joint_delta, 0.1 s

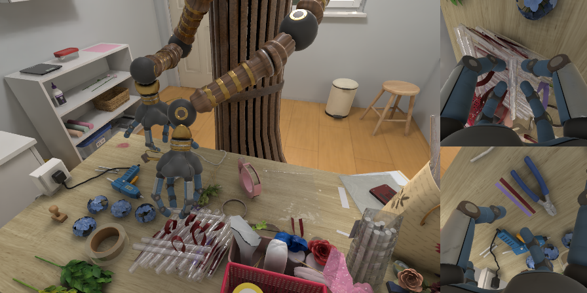R joints -6 -47 53 134 35 -99 12, 125 -534 839, 0 0 -100, 75 -66 0, 43, tips 0 -32 179, 143 0 161, 0 31 179, -145 0 157. L joints -51 63 -92 40 43 -55 118, 418 -564 800, 40 -30 -87, -92 -19 -35, 44, tips 0 32 179, 32 0 179, 0 -31 179, -31 0 179. Torso joints 438. Camera 868 -619 1361, -72 32 -61, 43 90 -3

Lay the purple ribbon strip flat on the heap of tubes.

R500500500500500500500499t500500499i505500495m500500500r500500500 L510504500521496487505501t500501500i501500500m500499500r500500500
